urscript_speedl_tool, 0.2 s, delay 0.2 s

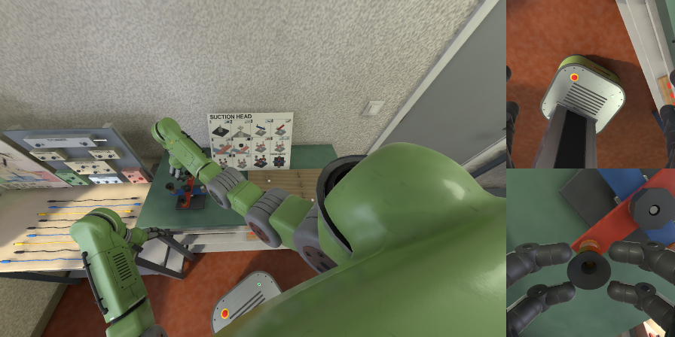R -300 635 468, 0 100 0, -60 0 -80, 26, tips 19 -21 130, 18 21 131, -18 21 131, -18 -21 131. L -386 672 144, 0 100 0, 44 0 90, 126, tips 18 74 147, 18 -74 147, -18 -74 147, -18 74 147. Base. Head -35 52. Camera 742, 0 79 62, 100 0 0

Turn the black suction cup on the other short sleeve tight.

speedl(in_tool([0.001, 0.001, 0.001, -0.01, -0.04, -2.01]), a=5) # right
rq_move(202) # right
set_thumb([0.000, 0.000, 0.000]) # right
set_index([0.000, 0.000, 0.000]) # right
set_middle([0.000, 0.000, 0.000]) # right
set_ring([0.000, 0.000, 0.000]) # right
speedl(in_tool([0.000, 0.000, 0.000, 0.00, 0.00, 0.00]), a=5) # left
rq_move(0) # left
set_thumb([0.000, 0.000, 0.000]) # left
set_index([0.000, 0.000, 0.000]) # left
set_middle([0.000, 0.000, 0.000]) # left
set_ring([0.000, 0.000, 0.000]) # left
set_base([0.000, 0.000, 0.00])
set_head([0.00, 0.00])
